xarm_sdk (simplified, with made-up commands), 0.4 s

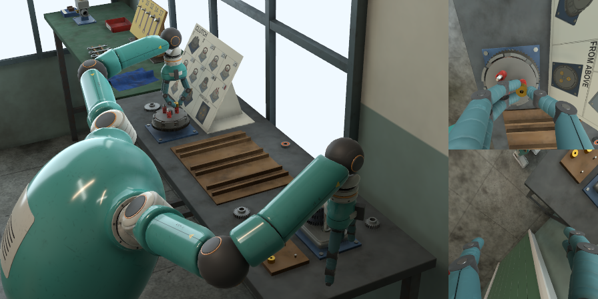R 430 -475 225, 0 1 -100, 65 76 1, 126, tips 0 -75 146, 12 74 147, -12 74 147. L 380 631 109, 0 0 -100, 100 -2 0, 8, tips 0 13 146, 12 -12 146, -12 -12 146. Base. Camera -108 -1412 1070, 27 83 -49, 94 -33 -4
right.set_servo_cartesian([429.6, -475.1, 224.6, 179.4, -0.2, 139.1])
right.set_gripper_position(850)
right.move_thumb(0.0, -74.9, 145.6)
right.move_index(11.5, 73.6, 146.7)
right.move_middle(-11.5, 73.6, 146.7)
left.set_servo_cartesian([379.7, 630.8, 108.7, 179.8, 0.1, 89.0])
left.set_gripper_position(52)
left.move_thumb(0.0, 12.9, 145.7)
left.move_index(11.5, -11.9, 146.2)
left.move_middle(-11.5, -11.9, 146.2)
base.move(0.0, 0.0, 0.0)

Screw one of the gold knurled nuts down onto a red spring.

right.set_servo_cartesian([429.7, -475.1, 225.0, 179.4, -0.2, 139.1])
left.set_servo_cartesian([377.6, 628.4, 108.7, 179.9, 0.1, 37.5])
left.set_gripper_position(0)
left.move_thumb(0.0, -1.9, 139.4)
left.move_index(11.5, -0.5, 141.5)
left.move_middle(-11.5, -0.2, 141.5)
base.move(-0.1, 0.1, 0.0)
